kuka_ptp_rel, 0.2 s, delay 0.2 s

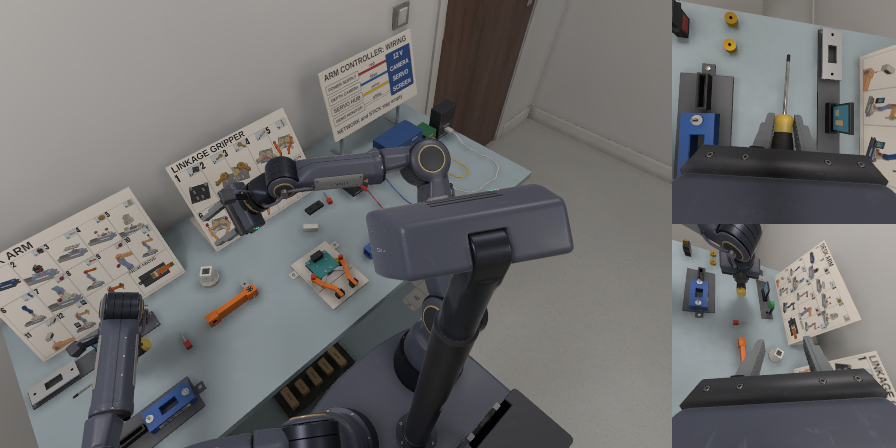R joints 12 43 68 86 125 -42 -33, 546 88 310, 45 67 -59, 86 -13 50, 55. L joints 54 62 82 86 74 -99 114, 542 435 94, 14 45 -88, 99 -6 13, 26. Torso joints 497. Base. Camera -112 228 1007, 52 -39 -76, -66 -75 -6

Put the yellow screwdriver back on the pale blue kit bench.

L: PTP_REL {A1 0.59, A2 1.49, A3 -3.50, A4 -1.29, A5 -2.70, A6 1.41, A7 -0.41}
L: GRIP(0.3)
